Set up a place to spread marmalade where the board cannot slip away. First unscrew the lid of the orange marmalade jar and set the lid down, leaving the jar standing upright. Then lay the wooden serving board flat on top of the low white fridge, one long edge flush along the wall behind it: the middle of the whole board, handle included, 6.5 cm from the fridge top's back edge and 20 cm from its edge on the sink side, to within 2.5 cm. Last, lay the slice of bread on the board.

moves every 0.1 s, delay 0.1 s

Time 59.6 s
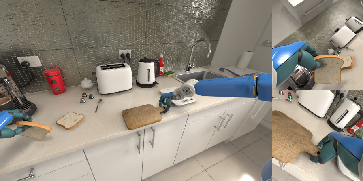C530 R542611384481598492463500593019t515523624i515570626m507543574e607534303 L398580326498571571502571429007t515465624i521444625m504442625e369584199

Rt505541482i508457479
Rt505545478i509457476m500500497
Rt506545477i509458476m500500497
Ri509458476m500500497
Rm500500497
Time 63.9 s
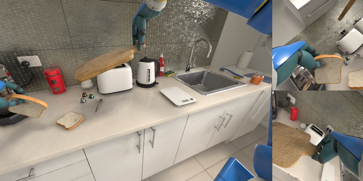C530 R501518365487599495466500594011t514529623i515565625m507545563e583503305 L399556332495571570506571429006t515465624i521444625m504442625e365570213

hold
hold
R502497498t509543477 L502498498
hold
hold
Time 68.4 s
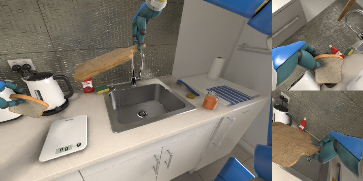C530 R501518365487599495466500594011t515529623i515565625m507545563e583503305 L399556332494571570506571429006t515465624i521444625m504442625e364570213

B506456501
B506460500
B505466500
B504471500
B503476500
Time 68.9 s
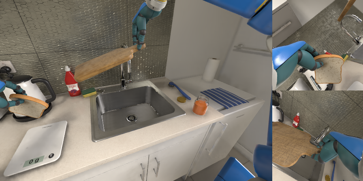C530 R501518365487599495466500594011t515529623i515565625m507545563e582503305 L398556332494571570506570429006t515465624i521444625m504442625e363570213

B502482500
L498498497500500500500 B502488500
B501493500
B500496500
B500495500
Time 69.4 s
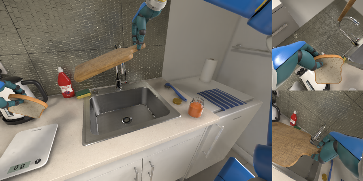C530 R501518364487599495466500594011t515529623i515565625m507545563e582503305 L398555332494571570506570429006t515465624i521444625m504442625e363570213

B502491500
B503485500
L505498501 B503478500
B503472500
B504467500
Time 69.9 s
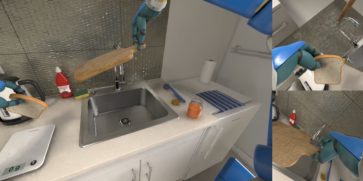C530 R502518365488599495466500594011t515529623i515565625m507545563e585503306 L399556332495571570506570429006t515465624i521444625m504442625e366570214

B505463500
B506457501
B507453501
B507449500
B508445500
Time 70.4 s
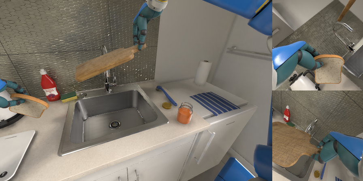C530 R502518365487599495466500594011t515529623i515565625m507545563e585504306 L399556332495571570506570429006t515465624i521444625m504442625e366570214

B509440500
B509436500
B509434500
B509431500
B510429500
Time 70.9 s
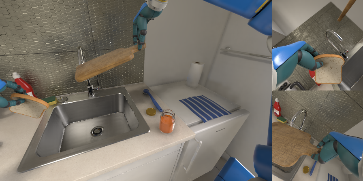C530 R502518365487599495466500594011t515529623i515565625m507545563e584504306 L399556332495571570506570429006t515465624i521444625m504442625e365570214

B510427500
B511426500
B510426500
B510425500
B510425500
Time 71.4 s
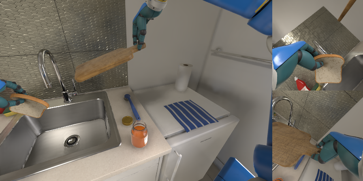C530 R502518365487599495466500594011t515529623i515565625m507545563e584503305 L399556332495571570506570429006t515465624i521444625m504442625e365570214

B511424500
B511426500
B510428500
B510429500
B510431500
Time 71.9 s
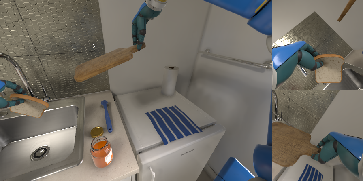C530 R501518365487599495466500594011t515529623i515565625m507545563e583503305 L399556332494571570506570429006t515465624i521444625m504442625e364570213

B509433500
B508436500
B508439500
B508444500
B508447500
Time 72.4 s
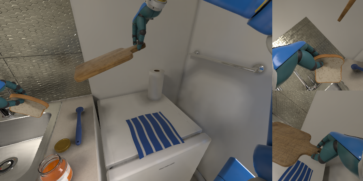C530 R501518365487599495466500594011t515529623i515565625m507545563e582503305 L399555332494571570506570429006t515465624i521444625m504442625e364570213

B507452500
B506456500
B505461500
B505466500
Rt509543477i510457476 B504472500
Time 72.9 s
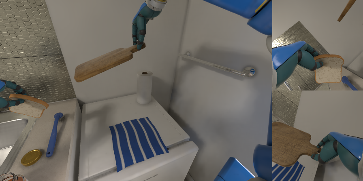C530 R501518365487599495466500594011t515529623i515565625m507545563e582503305 L399556332494571570506570429006t515465624i521444625m504442625e364570213

B503477500
B502482500
B502488500
B501494500
hold
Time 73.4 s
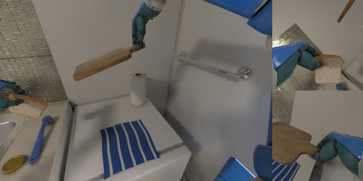C530 R501518365487599495466500594011t517529623i515565625m507545563e582503305 L398555332494571570506570429006t515465624i521444625m504442625e363570213

hold
hold
hold
hold
hold
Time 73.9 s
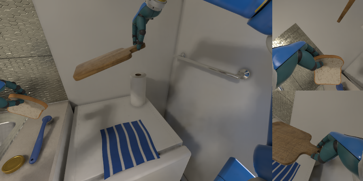C530 R501518365487599495466500594011t517529623i515565625m507545563e583503305 L399556332495571570506570429006t515465624i521444625m504442625e365570213

hold
hold
hold
hold
hold
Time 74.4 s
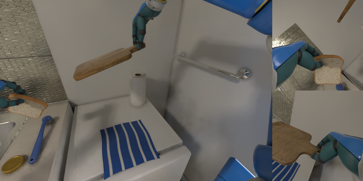C530 R501518365487599495466500594011t517529623i515565625m507545563e583503305 L399556332495571570506570429006t515465624i521444625m504442625e364570213

hold
R496506504
R489517512t506542477
R482530521
R478537526500500501500
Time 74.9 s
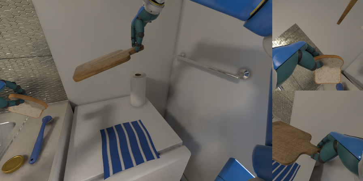C530 R499521367487599495466500594011t517529623i515565625m507545563e582504307 L399555332494571570506570429006t515465624i521444625m504442625e364570214

R476541528
R476540528500500501500e477509518
R476540528
R476540528
R476540528
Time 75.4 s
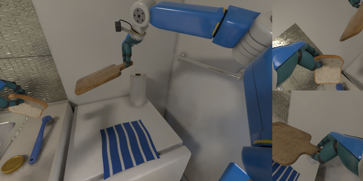C530 R488542381489599495466501594011t516529623i515566625m507545563e572509316 L399556332494571570506570429006t515465624i521444625m504442625e364570213

R476540528501500501500
R476540528
R476540528e466521517
R477541527
R478542525
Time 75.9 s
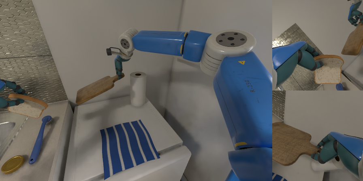C530 R475564396490599496465501594011t516529623i515566625m507545563e557518325 L399556332494571570506570429006t515465624i521444625m504442625e365570213

R483540521500499502500
R488538516
R493536511
R496535507
R498534505e491518505
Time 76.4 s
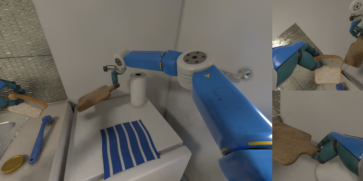C530 R467585407490599496465501593011t517529623i515566625m507545563e545531331 L399556332495571570506570429006t515465624i521444625m504442625e365570213

R500534504
R501532503
R502531502
R504526501
R506522501
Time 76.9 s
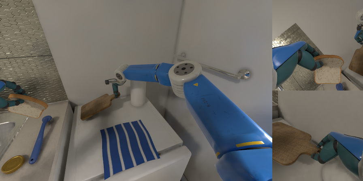C530 R466604409490599496465500593011t516529623i515566625m507545563e542540333 L399556332495571570506570429006t515465624i521444625m504442625e365570213

R507520500
R506521500500501501500
R506520500
R505519500
R504516500
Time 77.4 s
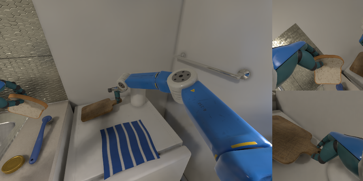C530 R468616410489599496465500594011t516529623i515565625m507545563e542547334 L399556332495571570506570429006t515465624i521444625m504442625e365570213

R503514499
R502512499e492506501
R502512499e493506500
R502510500
R502508499
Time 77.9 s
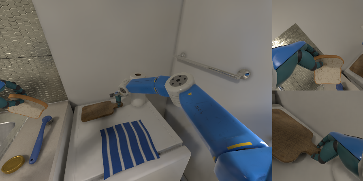C530 R469624411488599496465499594010t516529623i515565625m507545563e541550335 L399556332494571570506570429006t515465624i521444625m504442625e365570213

hold
hold
hold
R501499499500500498500t503523492i504476491
Rt499500500i500499500
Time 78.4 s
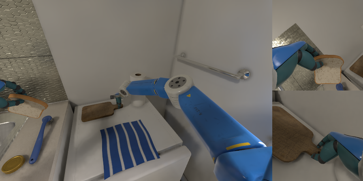C530 R469626411488599496465499594010t516529623i515565625m507545563e541552335 L399556332495571570506570429006t515465624i521444625m504442625e365570213

Rt500498500i500502500
Rt500497500i500504500
Rt500489500i500511500m500499503
Rt500477500i500523500m500499506
R501499499t500477500i501524499m500500507
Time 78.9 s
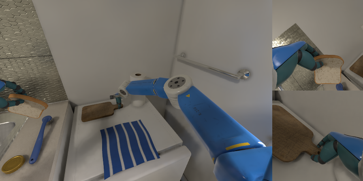C530 R469626411490599496465500594018t515524624i515570625m507544563e540552335 L399556332495571570506570429006t515465624i521444625m504442625e365570213

Rt500488500i501520498m500500506
Rt500499500i501505499m499500506
Ri500495501
Rt500504501i500492502
Rm500500501
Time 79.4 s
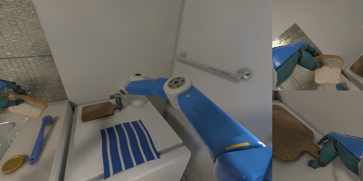C530 R469626411490599496465500594046t515506624i516592624m506543573e540552335 L399556332495571570506570429006t515465624i521444625m504442625e365570213

Ri500497500
Rt500503500i500498500
Rt500513499i500488499m500500498
Rt501524497i501477498m500500497
Rt500498500i500502500m500500501
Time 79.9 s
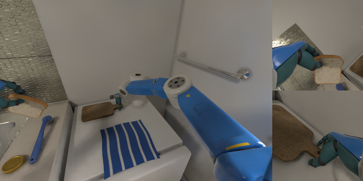C530 R469626411490599496465500594038t515510624i516583625m506543574e540552335 L399556332495571570506570429006t515465624i521444625m504442625e365570213

Rt499489500m500500502
Rt499483501i499517501
Rt499489500i499510500
Rt500497500i499506499
R501495499t500501500
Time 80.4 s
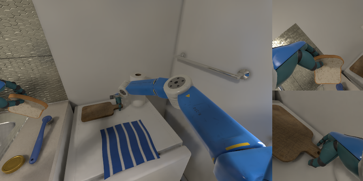C530 R469626411490599496465500594043t515507624i515587626m506543574e540552335 L399556332495571570506570429006t515465624i521444625m504442625e365570213

R501486499i500500499
R500475498501500500500t500502500i500497500
R498465495i500496501
R492465487505501501500
R483474476513501502500
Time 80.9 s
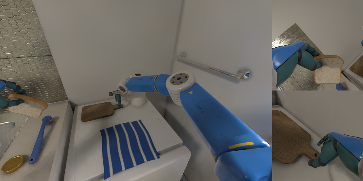C530 R468619410490599497465500594043t515508624i515587625m506543574e542547334 L399556332495571570506570429006t515465624i521444625m504442625e365570213

R476486466519501503500
R472492459521501504500
R469494458522501505500
R467494457523501506500e484506500
R465495455525501506500e475513500
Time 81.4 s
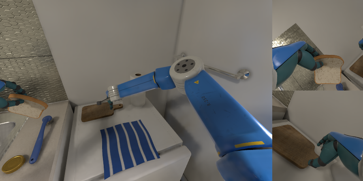C530 R456611396486595526467470590042t515508624i515586626m506543574e542536333 L399556332495571570506570429006t515465624i521444625m504442625e365570214

R469503462521501505500e472519500
R477515474515500504500e473525500
R489525491508500502500e479526500
R495529501e486526500
R497521511e489518499
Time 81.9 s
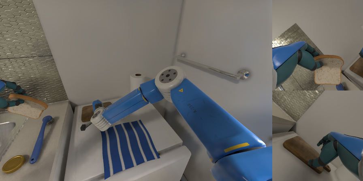C530 R443615382480582554471443577042t515508624i515586626m506543574e531545333 L399556332495571570506570429006t515465624i521444625m504442625e365570214

R495510519
R492499523
R492498524
R492499524t501501500
R493499523t501502500
